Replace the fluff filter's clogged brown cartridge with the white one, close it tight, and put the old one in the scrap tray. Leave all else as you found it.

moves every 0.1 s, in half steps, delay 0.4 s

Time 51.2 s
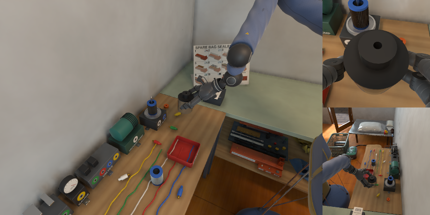C540 R528638429433568530541501591076t500449676i515547678m485547678e627521487

R506530498e525568522
hold
R500496494
R501496493
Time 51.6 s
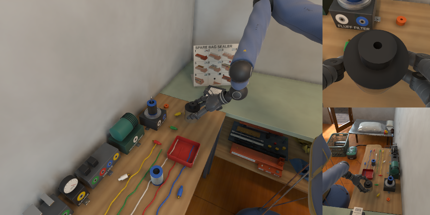C540 R536655428434568532543500590076t500449676i515547678m485547678e624535490

hold
hold
R501512497
R499526498
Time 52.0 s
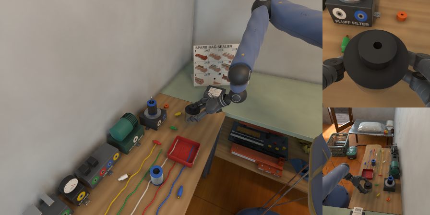C540 R536658428434568532543500590076t500449676i515547678m485547678e626542492

R500526496
R500520496500500500500t500514499i500488499m500488499
R500514496t500505500i500496500m500496500
R500504496t500499500i500501500m500501500
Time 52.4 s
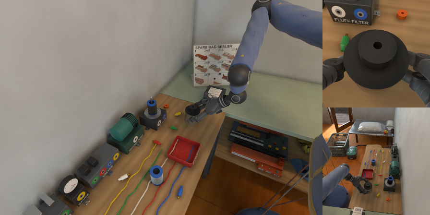C540 R536660428434568532543500590076t500449676i515547678m485547678e626544492

Rt500498500i500502500m500502500
Rt500497500i500503500m500503500
Rt500496500i500504500m500504500
Rt500489500i500513500m500513500
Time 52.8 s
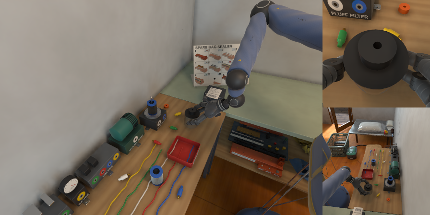C540 R536665428434568532543500590077t500448677i515547678m485548678e627550493

Ri500513500
Rt500493500
Rt500498500
hold
R502490495m500501500
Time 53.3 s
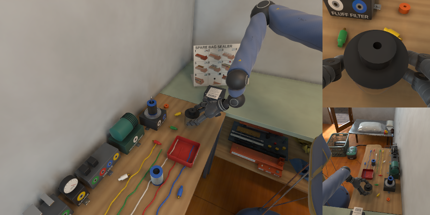C540 R536665428434568532543500590088t500442677i515553678m485554678e627550494

R505470496
R504444494e502452495
R499418492e499424487
R485406491t500506500i500494500m500494500e503418486
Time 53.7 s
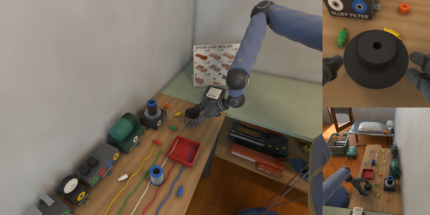C540 R536665428434568532543500590104t500436677i515563678m485562678e627550494

R457410496502498499500t500512500i500488500m500488500e508430488
R432422503502496499500i500488500m500488500
R414432506500496500500t500508500i500495500m500495500
R407446507500496500500t500504500i500496500m500496500
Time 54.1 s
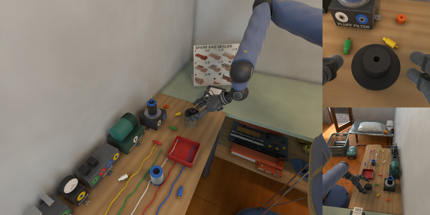C540 R536651427434568531543500590104t500436677i515563678m485563678e626539492

R402464504500494500500t500495500m500498500e487498495
R398482504501494502500t500499500i500499500m500499500e478510494
R396502507499494503500t500503500i500498500m500498500e472524495
R404518508499494503500t500510500i500495500m500495500e471538497
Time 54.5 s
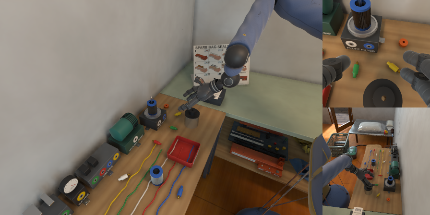C540 R521636428433568530541500591081t500447677i515552678m485552678e626527488

R419526513t500501500i500499500m500499500e474544500
R434534513t500500499
R446538512501498502500t500498500
R455538512t500505500i500495500m500495500
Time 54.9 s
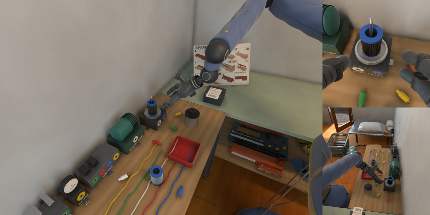C540 R498634430432568527537500593079t500448677i515550678m485550678e619527486

R467532510i500495500m500495500
R481522506t500510500i500490500m500490500
R490512502t500512500i500488500m500488500
R496504500t500512500i500488500m500488500
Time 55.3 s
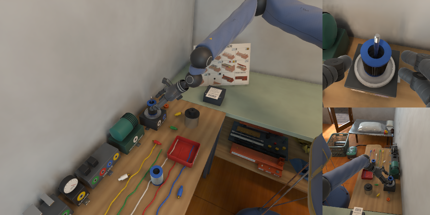C540 R484642434432568526536500593076t500450676i515549678m485549678e612534484

Rt500502500i500498500m500498500
Rt500505499i500496499m500496499
Rt500510497i500494498m500493498
Rt500512497i500491498m500491498
